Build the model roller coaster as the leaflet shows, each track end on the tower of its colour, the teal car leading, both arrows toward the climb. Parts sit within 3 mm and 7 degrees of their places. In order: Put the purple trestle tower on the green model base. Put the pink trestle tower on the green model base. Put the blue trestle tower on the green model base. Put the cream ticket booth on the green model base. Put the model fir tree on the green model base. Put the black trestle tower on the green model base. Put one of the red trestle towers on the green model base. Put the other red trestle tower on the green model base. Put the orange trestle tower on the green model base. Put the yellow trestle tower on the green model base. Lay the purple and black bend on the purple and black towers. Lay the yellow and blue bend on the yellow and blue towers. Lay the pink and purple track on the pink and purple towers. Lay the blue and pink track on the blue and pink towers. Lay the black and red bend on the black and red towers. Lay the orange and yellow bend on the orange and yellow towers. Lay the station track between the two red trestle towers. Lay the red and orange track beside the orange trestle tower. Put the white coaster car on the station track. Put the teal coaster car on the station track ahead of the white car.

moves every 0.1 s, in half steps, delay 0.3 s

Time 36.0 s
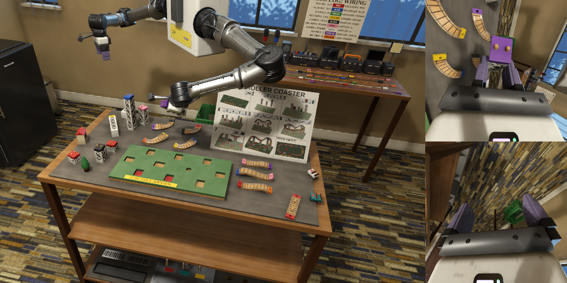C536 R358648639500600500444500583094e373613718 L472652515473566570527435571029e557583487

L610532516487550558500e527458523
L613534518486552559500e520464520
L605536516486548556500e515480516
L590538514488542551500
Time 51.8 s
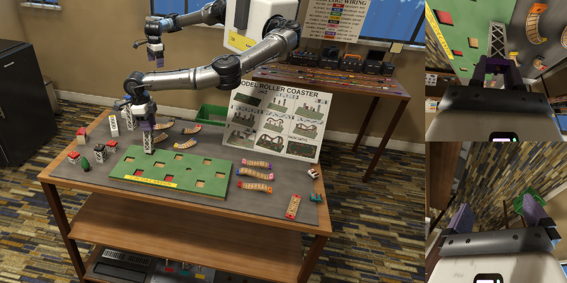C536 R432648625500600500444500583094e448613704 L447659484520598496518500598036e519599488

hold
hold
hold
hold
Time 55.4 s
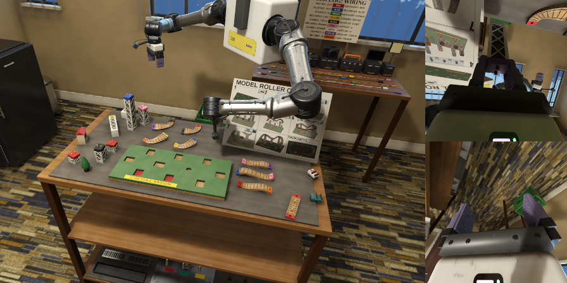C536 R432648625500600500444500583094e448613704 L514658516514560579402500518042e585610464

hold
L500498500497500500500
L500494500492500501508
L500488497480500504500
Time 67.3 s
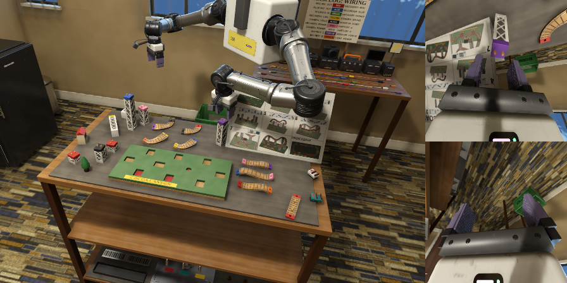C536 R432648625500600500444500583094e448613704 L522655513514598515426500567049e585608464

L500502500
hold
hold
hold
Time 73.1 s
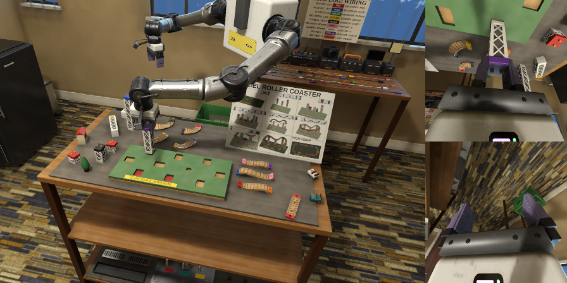C536 R432648625500600500444500583094e448613704 L446660485504598521402500519030e525608485

L500510500
L499512502
L499514502
L499518502
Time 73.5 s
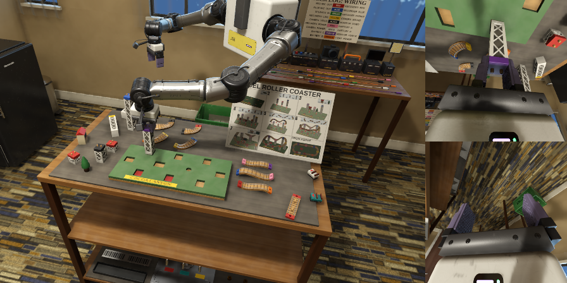C536 R432648625500600500444500583094e448613704 L446661485503598521402499519030e526609485

L500522503
hold
L502522501
hold
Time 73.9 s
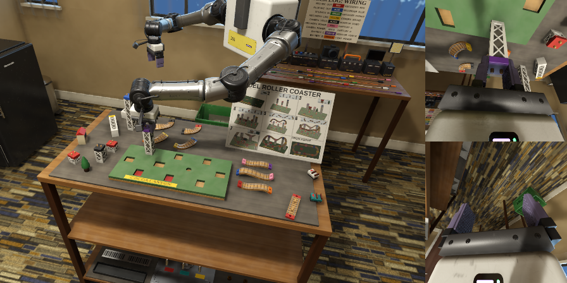C536 R432648624500600500444500583094e448613704 L446661485504598521402500519030e525609486

hold
hold
hold
hold
hold
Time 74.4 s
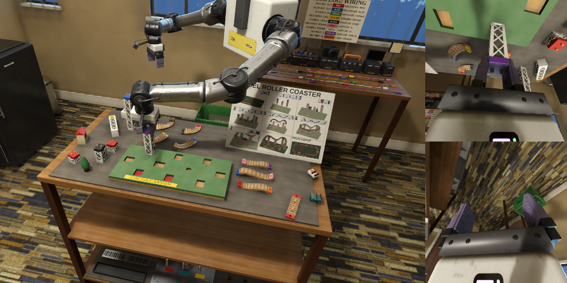C536 R432648625500600500444500583094e448613704 L446663485503598521402499519030e525610486

L499506502499500502511
hold
hold
hold
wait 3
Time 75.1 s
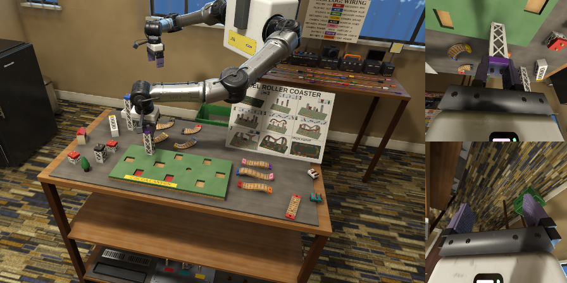C536 R432648625500600500444500583094e448613704 L446663485503598521402499519032e525610486

hold
hold
hold
hold
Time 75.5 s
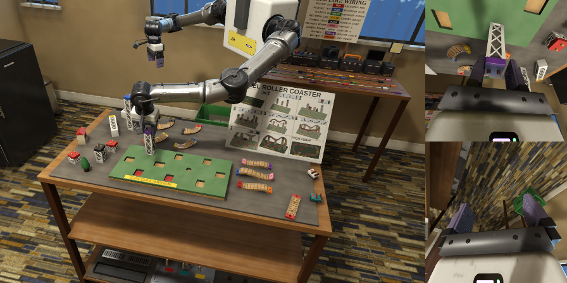C536 R432648625500600500444500583094e448613704 L446664485503598520402499519041e525611486

L500488500
L499474502500500500514
L498452506499502502500
L494438516497504503500
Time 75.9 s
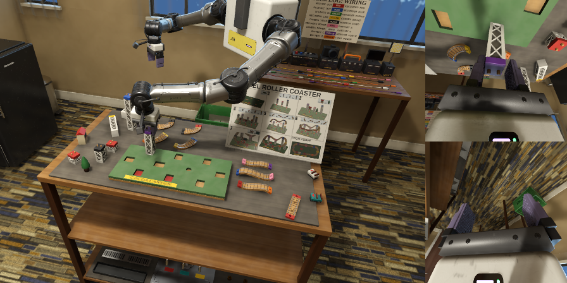C536 R432647625500600500444500583094e448613704 L446663485503598520402499519041e526610486

L487436539491508508500
L479446564484512510500e493474496
L473466590475518513500e484480507
L466478608471522515500e471486522
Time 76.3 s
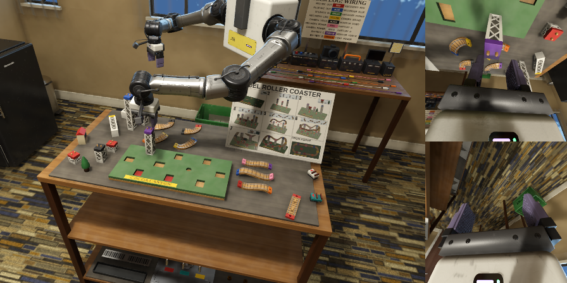C536 R432648624500600500444500583094e448613704 L445652489500599517402496522054e526606484

L464486616469524515500e459490536
L462486618469524515500e451488545
L462490615467524514500e446486554
L465496612467524511500
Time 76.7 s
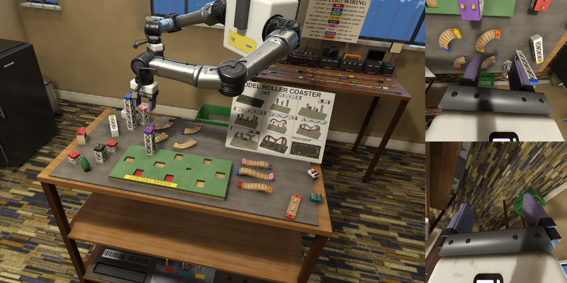C536 R432647625500600500444500583094e448613704 L438646510491600498407493537055e520603487

L467512606468522510500
L470532593472518508500
L479558571479514506500
L485574548486510504500e480530548
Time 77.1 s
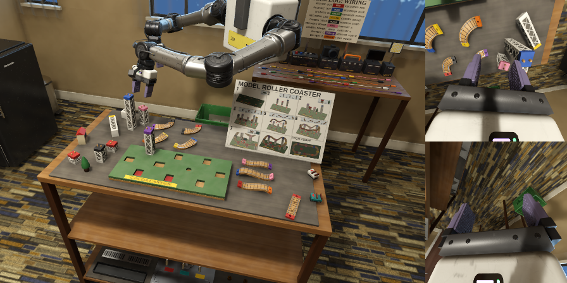C536 R432647625500600500444500583094e448613704 L430646533481595477415496553055e509600500

L493572526492506503500e491530532
L497558510e497524519
L499536502e501518508
L500520500
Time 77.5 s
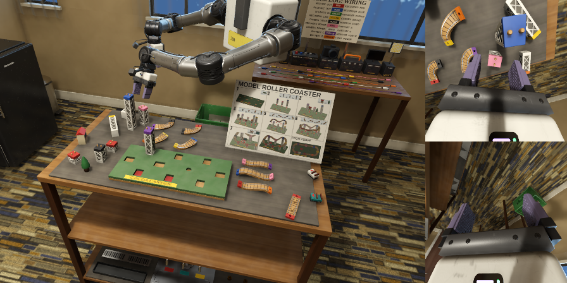C536 R432648625500600500444500583094e448614704 L427659544476592468420500560055e504606511

hold
L500502500
hold
hold
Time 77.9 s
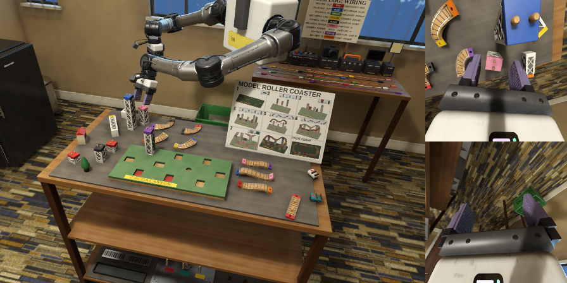C536 R432648625500600500444500583094e448614704 L427664544475591468420500560055e504609512

hold
L501506498
L503514500501498498500
L503526500
L502534501
L500538500
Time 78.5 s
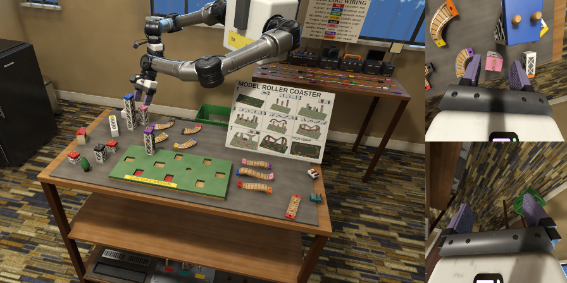C536 R432647625500600500444500583094e448614704 L427666544476592468420500560055e504609512

L500536500500500500489
L500528500
L500520500
L500510500
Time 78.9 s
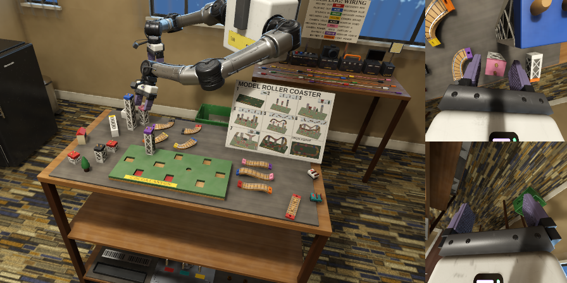C536 R432648625500600500444500583094e448614704 L427673544476592468419500559055e504613514

hold
hold
L500500500500500500460
L500500500500500500460
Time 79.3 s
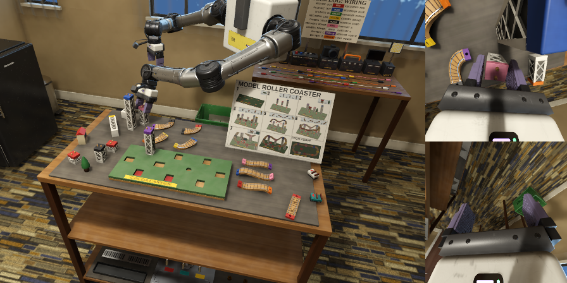C536 R432648625500600500444500583094e448614704 L427676544476592468419500559044e505615515

L500500500500500500464
hold
hold
hold
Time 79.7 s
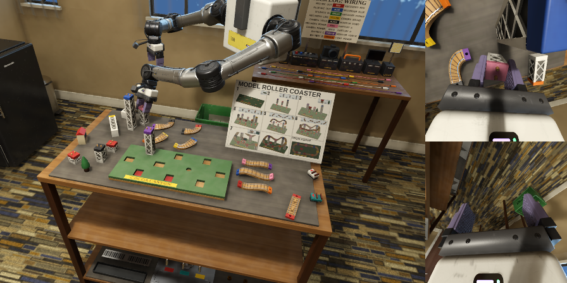C536 R432648625500600500444500583094e448614704 L427676544476592468419500559035e505615515

L501490498
L502478494500502500500
L511460481500510500500
L524450463503518497500e521466439
L542452439502528494500e541462412
L556464419502536494500e562468397
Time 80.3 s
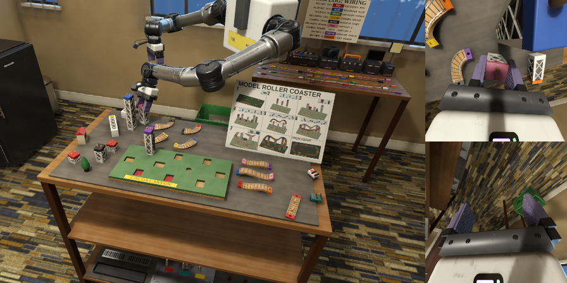C536 R432647625500600500444500583094e448614704 L428671543475592469421500562035e506613512

L567482407504544495500e581478390
L572496401504548495500e593482395
L572504398504550495500e600484404
L570502397503550497500e604482415
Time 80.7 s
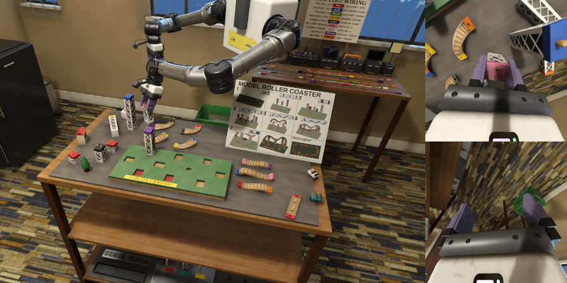C536 R432647625500600500444500583094e448613704 L439663528471593477438501579035e517606492

L572504398503548500500e609482425
L573504399502548501500e611482435
L573504399500550503500e611480445
L569504401500550506500e607480455
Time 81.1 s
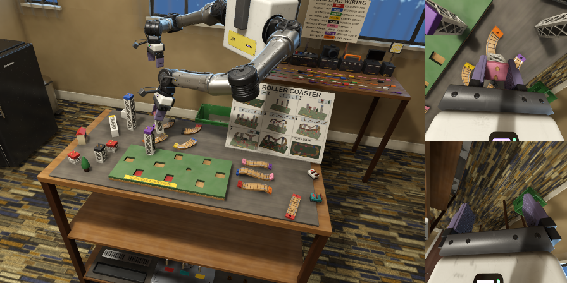C536 R432647625500600500444500583094e448613704 L453664507467594490470500595035e539603474

L564506407499544507500
L557508418499538507500
L542514439499528504500
L525518461499518504500
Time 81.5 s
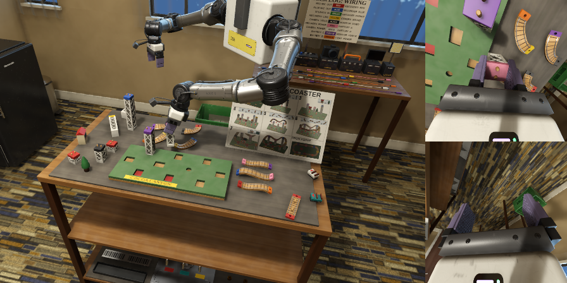C536 R432648625500600500444500583094e448613704 L468665487462593502504499600035e561599464

L510518485499510502500
L504512495
L500506500
hold
